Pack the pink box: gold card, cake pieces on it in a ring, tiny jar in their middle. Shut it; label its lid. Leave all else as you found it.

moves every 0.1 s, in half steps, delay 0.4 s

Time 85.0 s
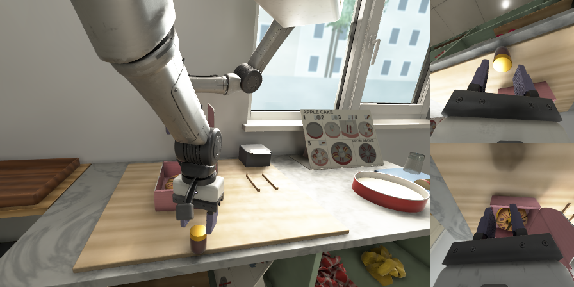C517 R458549444500600500593500537029e533495477 L493578344500600500405500532049e478468296

L499498498500500500494
hold
hold
hold
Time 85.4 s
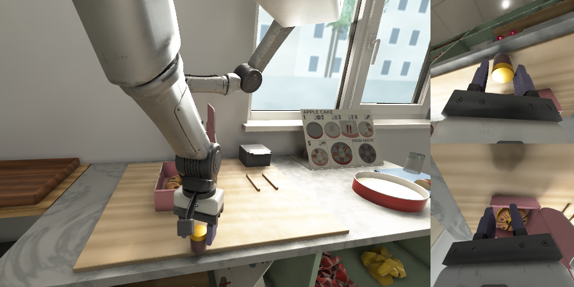C517 R458549444500600500593500537029e533495477 L493582344500600500405500532049e479470298

hold
L500500500500500500494
hold
L501500502500500500494
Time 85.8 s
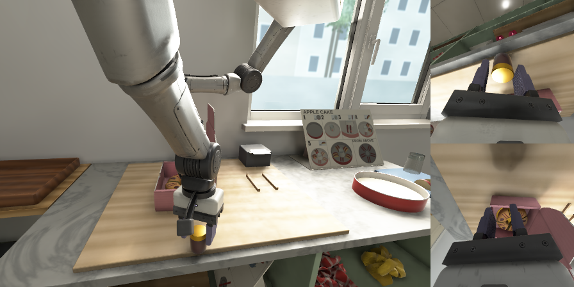C517 R458549444500600500593500537029e533495477 L493582344500600500405500532043e478470297

hold
hold
hold
hold
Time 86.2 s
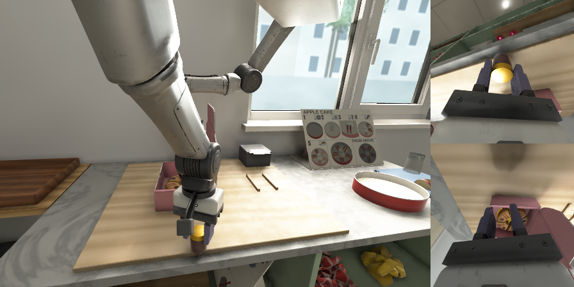C517 R458549444500600500593500537029e533495477 L493582344500600500405500532038e478470298

L499474498
L498446501
L497432502
L493436512
L486450530500504500500
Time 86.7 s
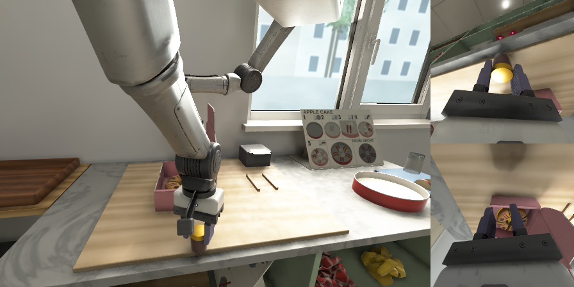C517 R459549444500600500593500537029e533495477 L493580344500600500405500532038e478469297

L474462552500510500500
L464470580500514500500
L455472600500516500500
L453476611500516500500
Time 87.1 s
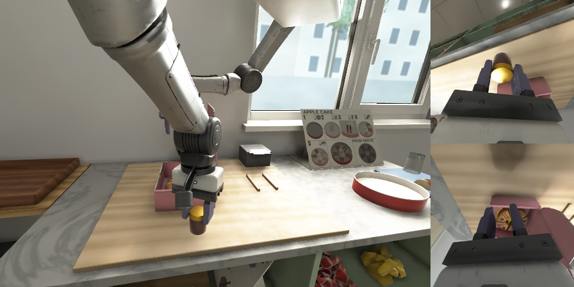C517 R458549444500600500593500537029e533495477 L491568346500600500405500533038e474462293

L454482613499516498500
L459486617500516500500
L465490620502516499500
L475494621502516499500
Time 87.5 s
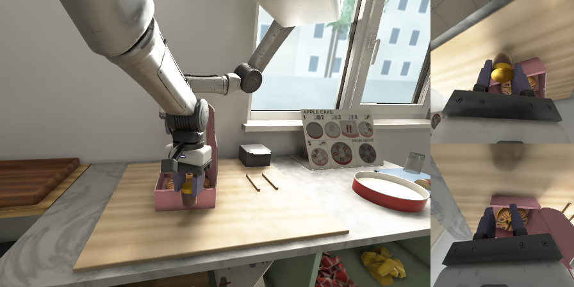C517 R458549444500600500593500537029e533495477 L483562365500600500409500542038e469467301

L484496612500516500500
L493498593501512502500
L496498564501508502500
L499498532500504500500
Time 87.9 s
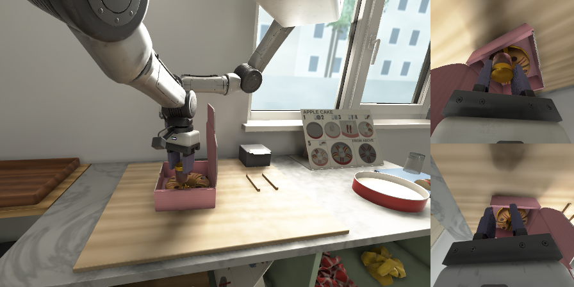C517 R458549444500600500593500537029e533495477 L476560389501600500415501553038e465478317

hold
L500500500
hold
L503504501
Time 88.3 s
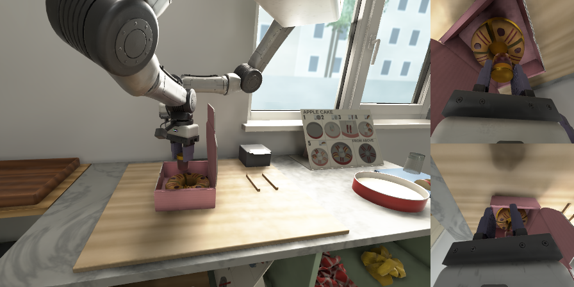C517 R458549444500600500593500537029e533495477 L474559404500600500419500558038e463483328

L514522500
L524544501
L523560502
L511564502
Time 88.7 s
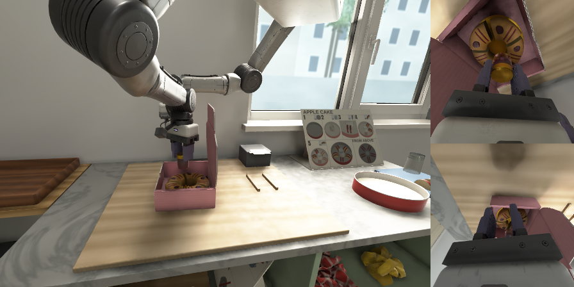C517 R458549444500600500593500537029e533495477 L475560404500600500419500558038e463484329

L503562501
L502556499
L501542497e505510516
L500528500500500500510
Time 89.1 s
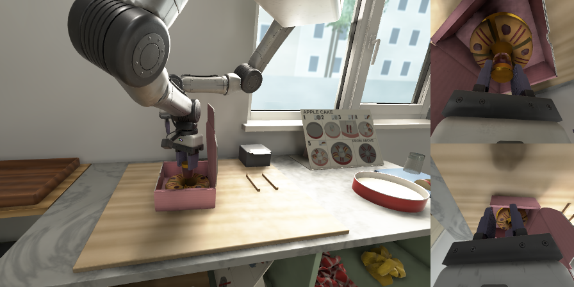C517 R458549444500600500593500537029e533495477 L478571404500600500419500558038e468488332

L497514499500500500507
hold
hold
hold
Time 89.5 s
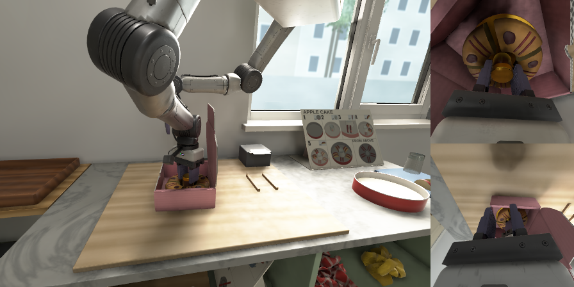C517 R458549444500600500593500537029e533495477 L479580404500600500419500558038e469491335

hold
hold
hold
L500472500
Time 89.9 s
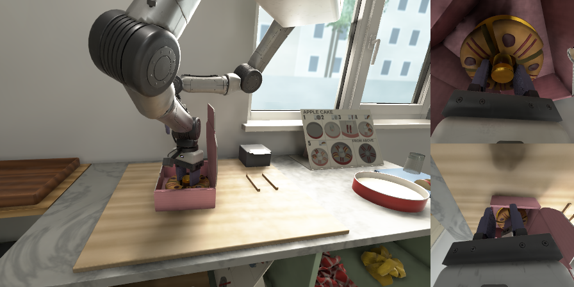C517 R458549444500600500593500537029e533495477 L479581404500600500419500558045e470491336

L500444500500502500495
L498436494500504500500
L501448487500508500495
L504468476500520500500
L504484466500536500495
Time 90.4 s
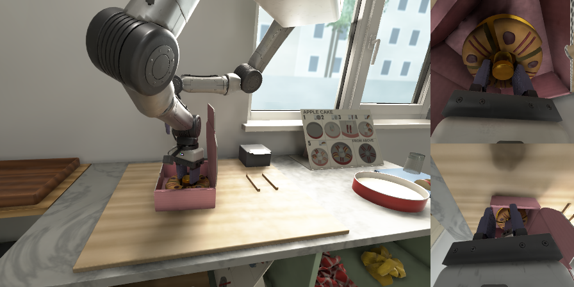C517 R458549444500600500593500537029e533495477 L479575404500600500419500559040e468489333

L507494448500554500500
L508498431500566500500
L508500424500568500500
L508500428500566500500
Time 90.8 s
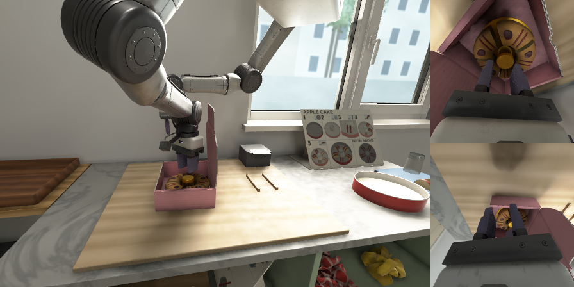C517 R458549444500600500593500537029e533495477 L479568399500600500428500569030e465485328

L507506448500554500500
L505514463500540500500
L503532479500522500500
L501546487
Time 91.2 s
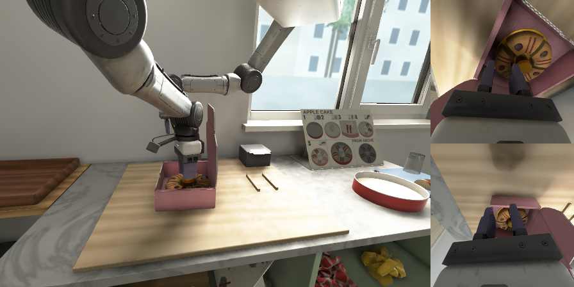C517 R458549444500600500593500537029e533495477 L481567385500600500467500594030e461477320

L501552494
L501546497500500500495
L500528500
hold
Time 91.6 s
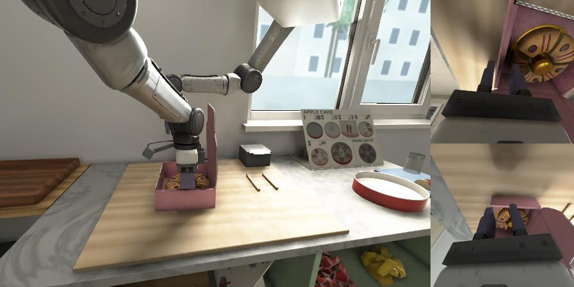C517 R458549444500600500593500537029e533495477 L482573380500600500486500599030e461476319

hold
L500500500500500500495
L500500500
L500500500500500500495
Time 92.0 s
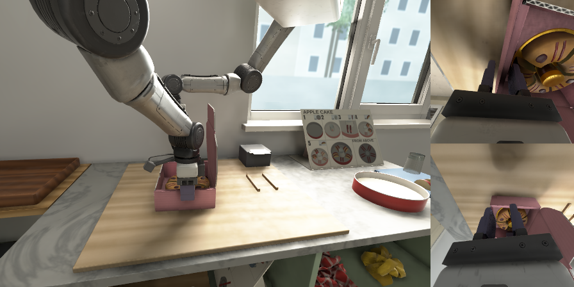C517 R458549444500600500593500537029e533495477 L482580379500600500486500599025e462479321

hold
L500500500500500500495
hold
L500500500500500500497
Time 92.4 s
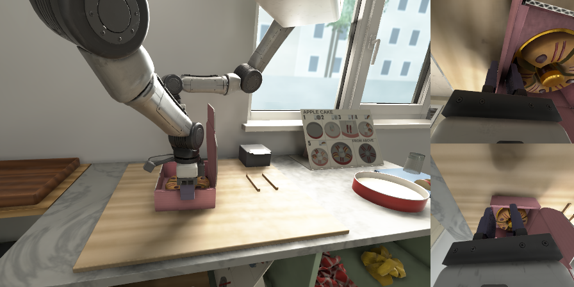C517 R458549444500600500593500537029e533495477 L482579379500600500486500599015e462479321

hold
hold
hold
L496500483498508501500
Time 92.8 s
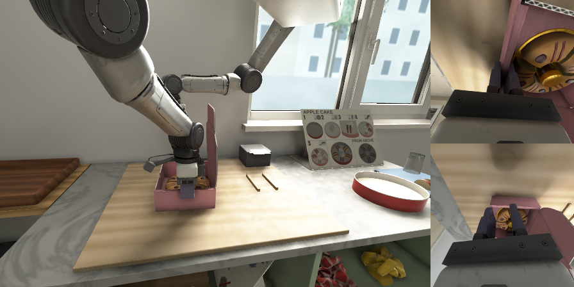C517 R458549444500600500593500537029e533495477 L482579379500600500486500599010e462479321

L493500467498516501500
L490500454498522501500
L489500453500524500500
L489500457500526500500
L489500457498526501500
L487500458498524501500
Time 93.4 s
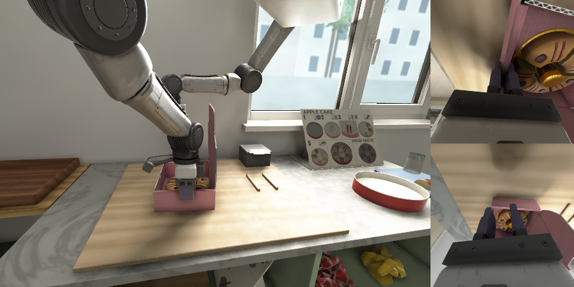C517 R458549444500600500593500537029e533495477 L481579375500600500493500600010e461476319

L489500460498522501521
L493500474500516500500
hold
hold
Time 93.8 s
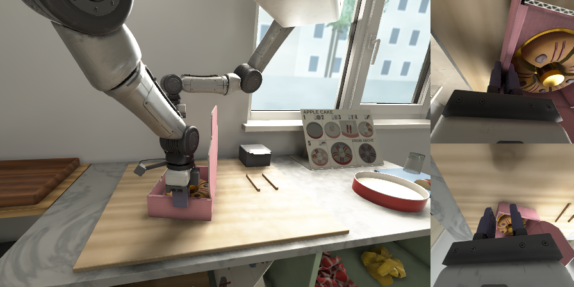C517 R458549444500600500593500537029e533495477 L478579367500600500511500599010e459472315

hold
hold
hold
hold
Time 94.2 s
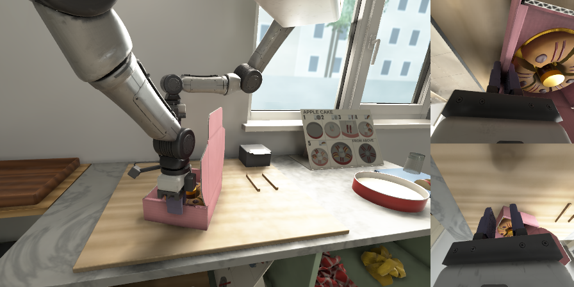C517 R458549444500600500593500537029e533495477 L477579362500600500520500598020e459470314

L500472500
L500442500
L497428499
L498434501
R507498500500502500500 L499458503500498500500
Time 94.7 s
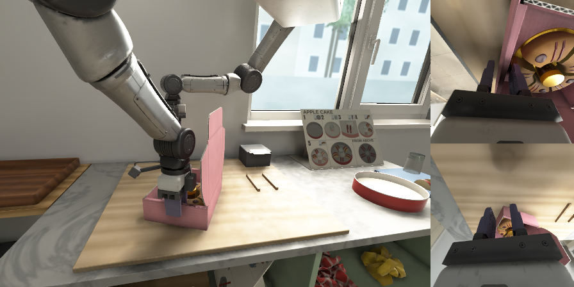C517 R458549444500600500593500537029e533495477 L477579362500600500520500598031e458469313

R513498499500504500500 L498482501500496500500
R524496497500506500500 L499498503500492500500
R528494496500508500500 L498502501499490498500
R534492495500510500500 L498504501499486498500
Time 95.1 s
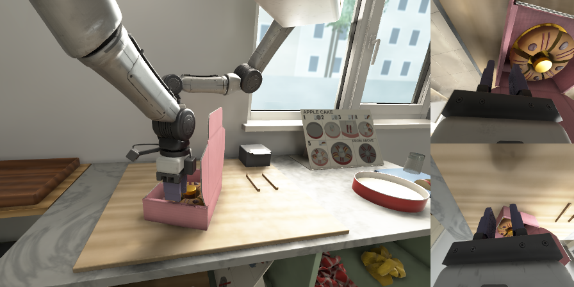C517 R458549444500600500593500537029e533495477 L477566363500600500520500598031e456462308

R538494497500510500500 L497506502500484500500
R543494496500510500500 L497506502500484500500
R546494497500510500500 L497506502500484500500
R531496497500508500500 L497504499500488500500
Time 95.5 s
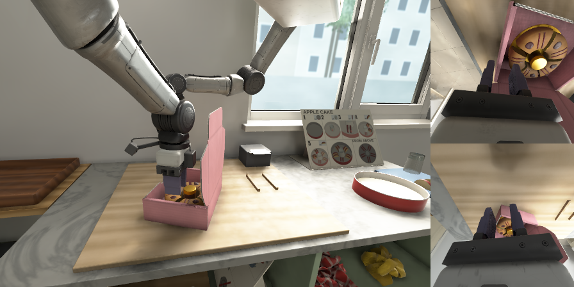C517 R463548443500600500594500533029e539497478 L477565363500600500514500599031e456462308

R512498500 L500502500
hold
hold
hold
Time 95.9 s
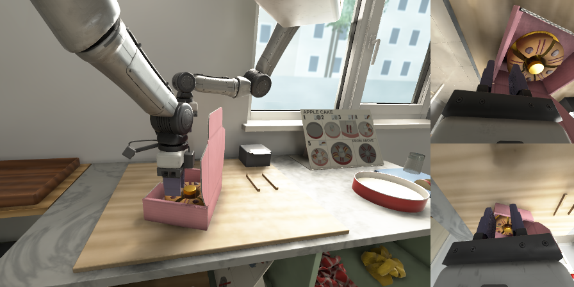C517 R472546443500600500597500526029e546500479 L476566363500600500502500600031e457463308

hold
R500494500 L500496500e495492503
R500482500e501482497 L500482500e495480503
R500466500e501466497 L498466501e497464502
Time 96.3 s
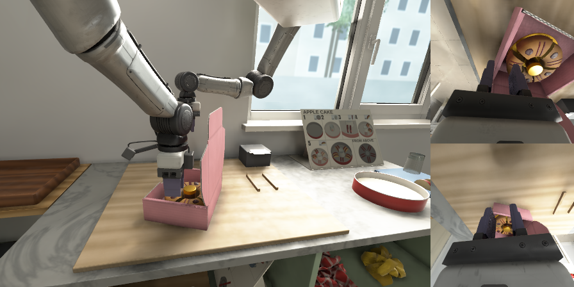C517 R473546443500600500597500525029e546500479 L476566363500600500501500600031e457463308

R499458498e499456498 L500456500e500456500
R500460500e500456500 L500460500e501458502
R500474500e500470500 L500474500e501472502
hold
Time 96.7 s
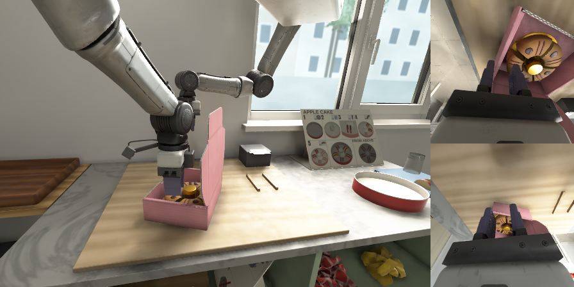C517 R473544443500600500597500525029e546497479 L476564363500600500502500600031e457459308

hold
hold
R500498500
hold
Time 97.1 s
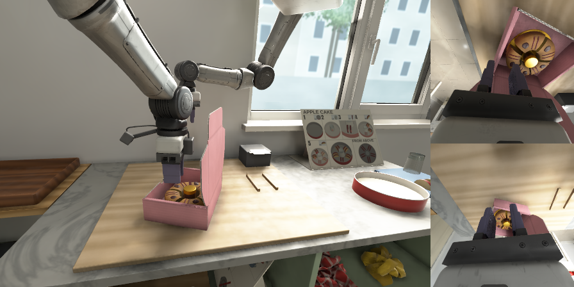C517 R472537443500600500597500525029e546490479 L476557363500600500501500600031e457453309

B501502499
B507507497
B516515493
B525524489
B532532485
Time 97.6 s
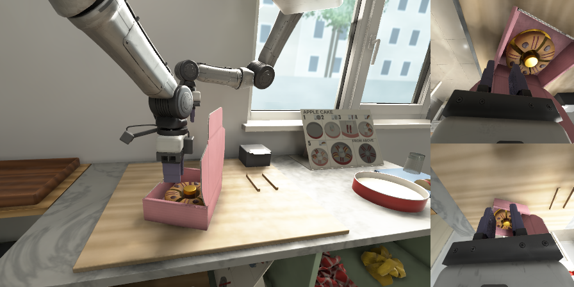C517 R473537443500600500597500525029e546490479 L476557363500600500502500600031e456453308

B538539482
B543544479
B546548477
B547551477
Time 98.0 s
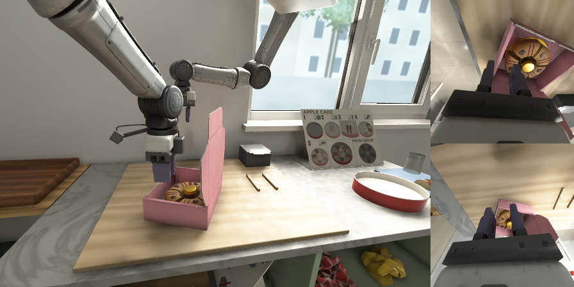C517 R464537442500600500597500523029e536490476 L465557363500600500504500600031e442453309

B545551477
B543549478
B539546479
B533542482
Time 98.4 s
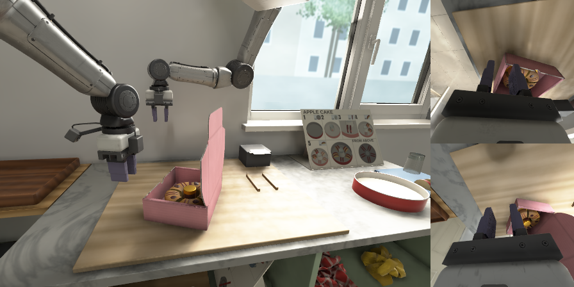C517 R441537442500600500599500517029e514490471 L438557363500600500510500600031e410453310

B527535485
B520526489
B512517493
hold
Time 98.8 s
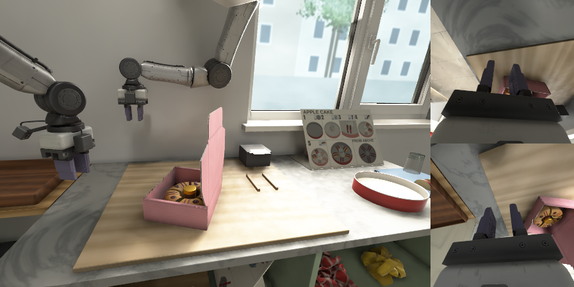C517 R418537442500600500599500511029e494490466 L409557363500600500516500599031e380453311

hold
hold
hold
hold
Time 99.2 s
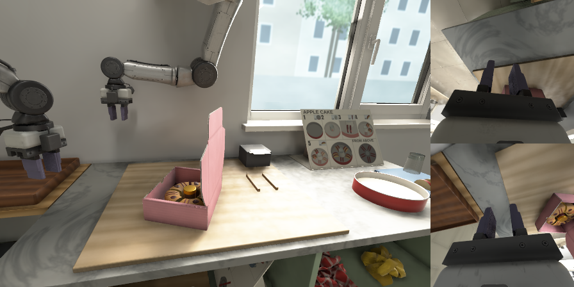C517 R407537441500600500600500508029e486490464 L396557362500600500519500598031e368453312

hold
hold
R527498497500502500500 L526498495500488500500
R559496495500504500500 L555494489500474500500
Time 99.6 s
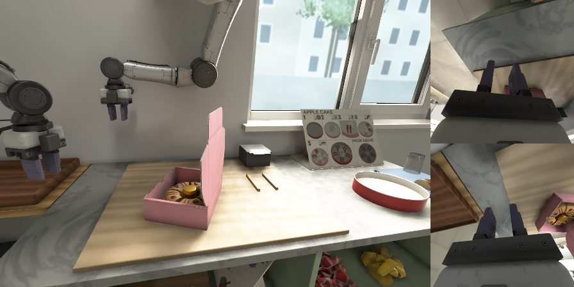C517 R407537441500600500600500508029e486490464 L397557362500600500519500598031e369453312

R596494493500508500500 L591492482500458500500
R613492491500510500500 L606490477500448500500
R624492489500510500500 L616488473500444500500
R628496489499510498500 L620486468500444500500
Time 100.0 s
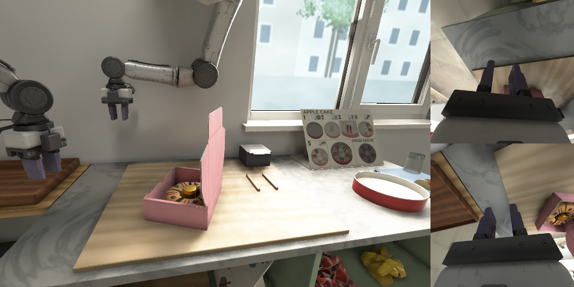C517 R413536440500600500600500507029e491492465 L402556361500600500510500599031e370455310

R628498492501510497500 L620484466500444500500
R626500493502510499500e621490503 L621480463500444500500
R626502488500508500500 L622478460500444500500
R626504488499508498500 L622476460500444500500
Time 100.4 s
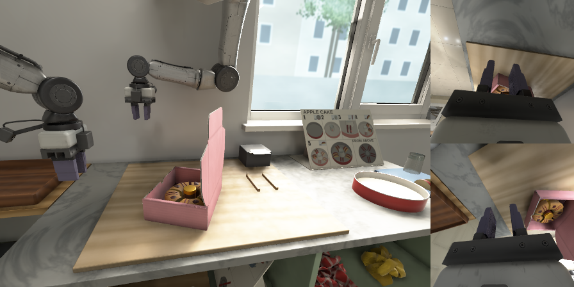C517 R437535438499600500600501499029e514494467 L425554356500600500473500596031e381461304

R627504487501510497500 L621474463500444500500
R627506487501510497500 L620472466499444498500e585516469
R627508483498508497500 L620472468498444497500
R624510482500508496500 L617470475499446498500
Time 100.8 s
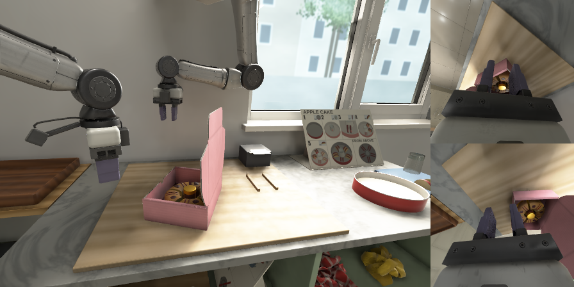C517 R463535436500600500600500493029e538490468 L449549348500600500437500578031e397467297

R622510479501508497500 L611468481499448498500
R615508476501508497500 L602470485499450498500
R589506483499506498500 L578478493499460498500
R561504487499506498500 L554484496499474498500
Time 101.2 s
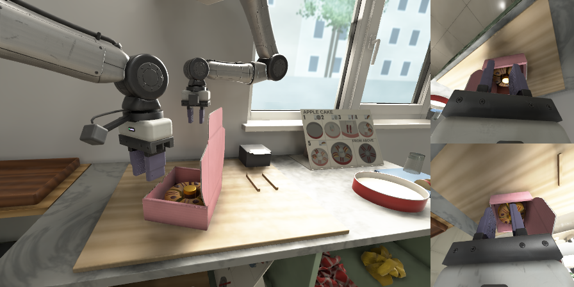C517 R489536433502600500599498486029e560480470 L474543342502600500412502548031e416469290

R529502493 L527492497499488498500
R509502496 L508496497500496500500
hold
L498500501500500500500
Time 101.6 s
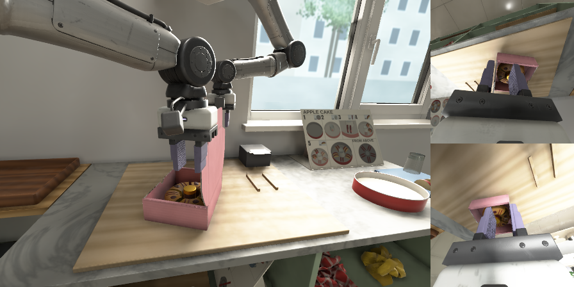C517 R508538429503600499598497481029e574470471 L491538339503600499402503521031e432469287

R499502498500500500494 L501504502500500500494
R497516492 L500518512
R496532483 L500532519
R496540479 L502540525499502498500e504526528
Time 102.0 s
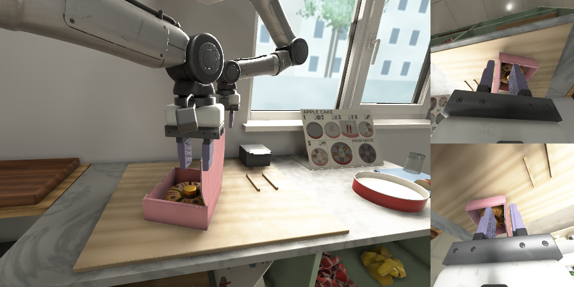C517 R509538429504600499598496481029e575469471 L492538339503600499402503519031e433468287

R496538479 L502540525499502498494e502526529
R496530483500500500494 L502532522
R499520487 L503520515500500500494
R499510491500500500494
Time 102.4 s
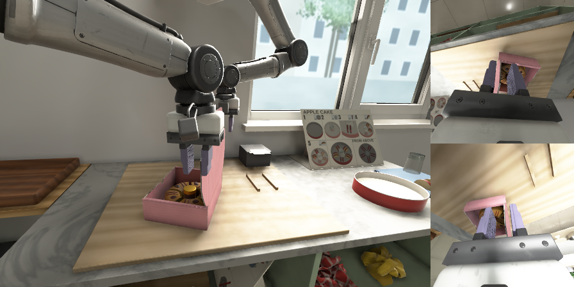C517 R509543426504600499598496481023e573472468 L492543342503600499402503519025e434472290

L500502504500500500496
R500500500500500500497
R500498500 L500500500500500500497
R500498500500500500497
